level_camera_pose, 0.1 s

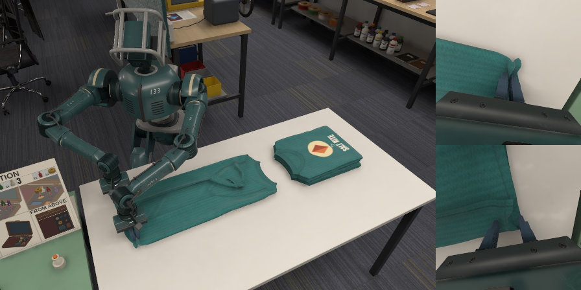R -423 1056 865, -1 100 0, -90 -1 -43, 40. L -322 1063 684, 5 99 -9, -90 0 -43, 6. Base. Camera 1084, 0 66 75, 100 1 0
R394764466499600500410499457040 L420766421505599491410500457006 B500500500

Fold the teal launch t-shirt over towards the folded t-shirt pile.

R396763467499600500410499457043 L420766421505599491410500457005
